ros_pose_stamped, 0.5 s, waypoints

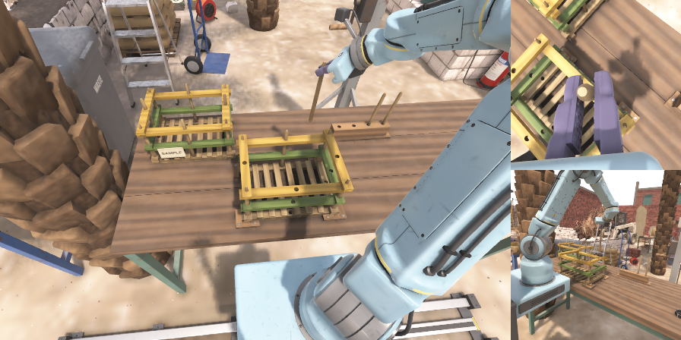R 570 -53 395, 48 59 -64, 78 -63 1, 10. Base. Head -6 54. Camera 12 178 756, 58 -6 -81, -10 -100 0
pose: {position: {x: 0.5696, y: -0.0528, z: 0.3946}, orientation: {x: -0.816, y: -0.394, z: -0.383, w: 0.178}}
gripper: {position: 0.0100}
base: {forward: 0.0000, left: 0.0000, turn_left: 0.000}
head: {pan: -0.100, tilt: 0.950}

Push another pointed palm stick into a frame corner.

pose: {position: {x: 0.4817, y: 0.1192, z: 0.4273}, orientation: {x: -0.723, y: -0.547, z: -0.338, w: 0.252}}
gripper: {position: 0.0000}
base: {forward: 0.0000, left: -0.0001, turn_left: 0.000}
